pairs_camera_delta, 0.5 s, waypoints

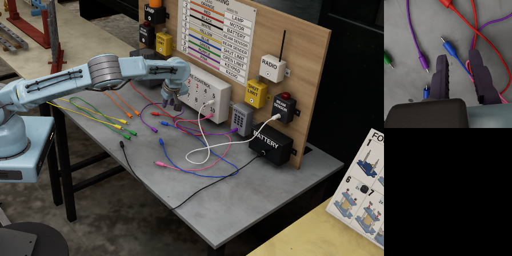R -105 -94 1802, -26 61 74, 81 -28 51, 24. Base. Camera 1004, 5 -84 -55

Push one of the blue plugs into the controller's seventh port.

position x=+19 y=+25 z=-13 rotation rx=+0.3 ry=-20.4 rz=-14.9 | base forward=+0 left=+0 turn_left=+0.0
